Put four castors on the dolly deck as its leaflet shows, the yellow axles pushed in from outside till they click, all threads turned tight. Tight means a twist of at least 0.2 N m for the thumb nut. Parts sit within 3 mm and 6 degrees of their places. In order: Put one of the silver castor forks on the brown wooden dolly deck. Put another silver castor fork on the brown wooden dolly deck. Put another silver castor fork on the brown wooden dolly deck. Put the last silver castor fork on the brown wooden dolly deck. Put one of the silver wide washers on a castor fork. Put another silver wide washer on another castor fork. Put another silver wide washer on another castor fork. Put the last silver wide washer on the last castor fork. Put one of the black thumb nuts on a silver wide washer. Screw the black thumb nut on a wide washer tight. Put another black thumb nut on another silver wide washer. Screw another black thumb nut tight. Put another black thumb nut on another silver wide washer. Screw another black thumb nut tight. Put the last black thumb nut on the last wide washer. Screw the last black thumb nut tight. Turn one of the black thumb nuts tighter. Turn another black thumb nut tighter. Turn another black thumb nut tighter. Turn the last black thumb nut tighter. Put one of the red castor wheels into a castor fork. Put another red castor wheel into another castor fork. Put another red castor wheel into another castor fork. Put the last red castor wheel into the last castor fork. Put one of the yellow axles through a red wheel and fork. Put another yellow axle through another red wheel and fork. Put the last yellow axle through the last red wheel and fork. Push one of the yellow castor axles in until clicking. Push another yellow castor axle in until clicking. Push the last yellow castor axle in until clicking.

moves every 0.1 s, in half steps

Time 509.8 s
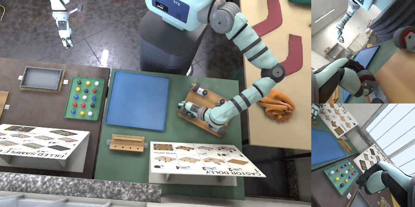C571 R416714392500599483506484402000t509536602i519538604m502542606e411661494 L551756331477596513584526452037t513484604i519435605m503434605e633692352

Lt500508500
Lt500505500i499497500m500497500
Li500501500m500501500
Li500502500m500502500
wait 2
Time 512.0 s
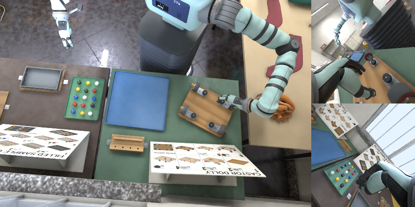C571 R416714392500599483506483402000t509536602i519538604m502542606e411661493 L602743335490599505588511453051t513492605i518429605m503429605e655690384

L560508511481500460500
L548514508485500466500
L538518506489500479500
L528520505
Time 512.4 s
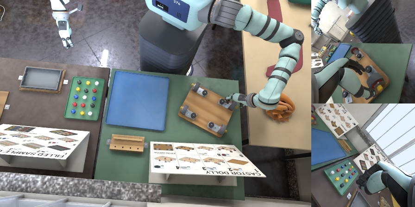C571 R416714392500599483506483402000t509536602i519538604m502542606e411661493 L614747336513599492587485454051t513492605i518429605m503429605e657688390

L516512504499500497500
L506502502
hold
hold
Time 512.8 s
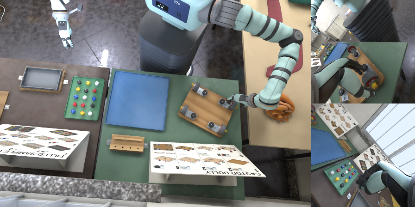C571 R416714392500599483506484402000t509536602i519538604m502542606e411661493 L616749336514599492587483454051t513492605i518429605m503429605e657688391

L499514502
L499530504
L499530504
L501522503
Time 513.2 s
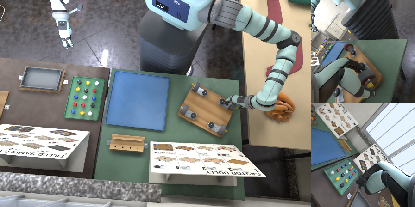C571 R416714392500599483506484402000t509536602i519538604m502542606e411661493 L615755337514599492587484454051t513492605i518429605m503429605e657692391

L501510503
hold
hold
Lt500499500i500503500m500503500
Lt500493500i500509500m500508500
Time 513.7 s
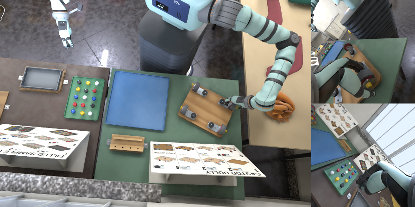C571 R416714392500599483506483402000t509536602i519538604m502542606e411661493 L615756337514599492587483454050t513492605i518430605m503429605e657693391

Lt500490500i500512500m500512500
Lt500489500i500505500m500505500
Lt500496500m500502500
Lt500496499i500504499m500502499
Lt501483496i499513497m500507498
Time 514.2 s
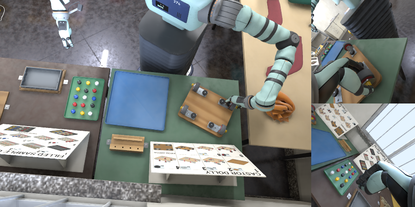C571 R416714392500599483506483402000t509536602i519538604m502542606e411661493 L615756337514599492587483454036t513485605i518437605m503437605e657693391

Lt503468489i499523493m500513496
Lt505459481i499529489m501516494
hold
Lt504461482i498529489m501517494
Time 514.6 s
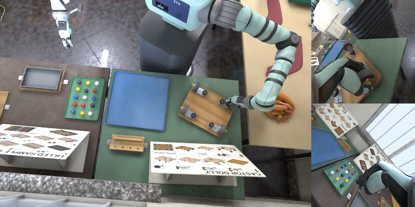C571 R416714391500599483506484402000t509536602i519538604m502542606e411661493 L615756336514599492587484454031t513482604i520439605m504438605e657693391

L501496503499500497500t503464484i497526490m500515495
Lt502468488i496523493m500513496
Lt499497500i497503500m499503500
Lt499500500i498500500m499501500
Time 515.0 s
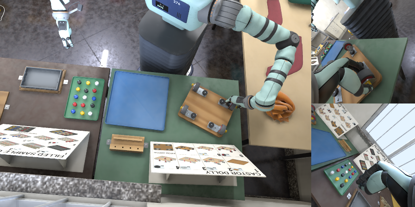C571 R416714392500599483506483402000t509536602i519538604m502542606e411661494 L615756337515599492587483454032t513483605i518439605m504438605e657693391

L502498501t499506500i498494500m499495500
L502498501500500500500t500508500i498491500m500491500
Lt500508500i499491500m500491500
Lt500504500i500496500m500496500
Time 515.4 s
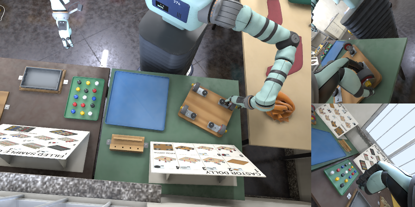C571 R416714392500599483506484402000t509536602i519538604m502542606e411661493 L615756337515599492587483454048t512491605i516430606m503430605e657693391

Lt500501500i501500500
Lt500499500m500501500
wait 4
L502498501
hold
hold
L499470502t500501500
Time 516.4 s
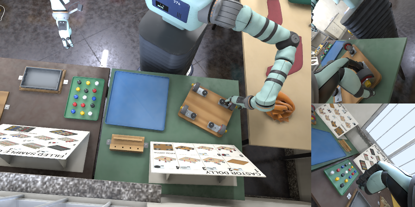C571 R416714392500599483506484402000t509536602i519538604m502542606e411661493 L616756336515599492587483454049t512491605i517430606m503430605e657693391

L494444504
L472442517503500508500
L450450530508502514500
L430468541510502519500
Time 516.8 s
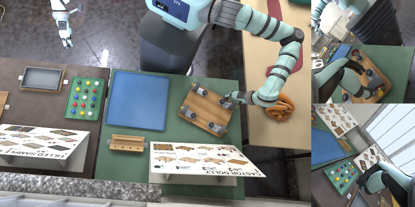C571 R416714392500599483506483402000t509536602i519538604m502542606e411661493 L609744340510599494588488453049t512492605i517430606m503430605e658687392

L416486549513502522500
L409496550514502525500
L409498550514502525500
L411498551512502524500
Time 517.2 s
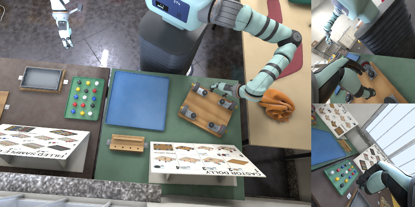C571 R416714392500599484506484402000t509536602i519538604m502542606e411661493 L590743351494600504587507452049t512492605i517430606m503430605e657691391

L414500550512502524500
L423508543511502521500
L437514535508500518500
L455520527506500513500
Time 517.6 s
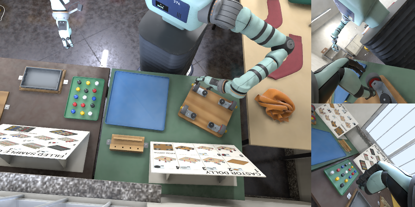C571 R416714392500599483506484402000t509536602i519538604m502542606e411661493 L572745360479597511585524452049t512492605i517430606m503430605e654699389

L471522519
L486514509
hold
hold
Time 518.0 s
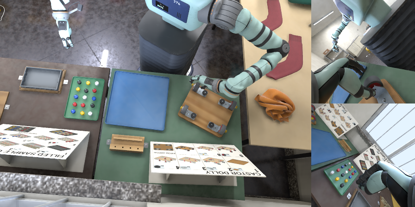C571 R416714392500599483506483402000t509536602i519538604m502542606e411661493 L568749362477596513584526453049t512492605i517430606m503430605e652704388

hold
L499514502
L499532504
L499532502
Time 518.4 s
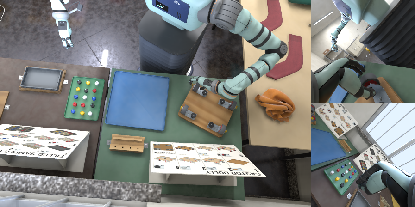C571 R416714392500599483506484402000t509536602i519538604m502542606e411661493 L568753363477596513584527453049t512492605i517430606m503430605e652706389

L502522501
L502510501500500500500
L501502503
L501498503
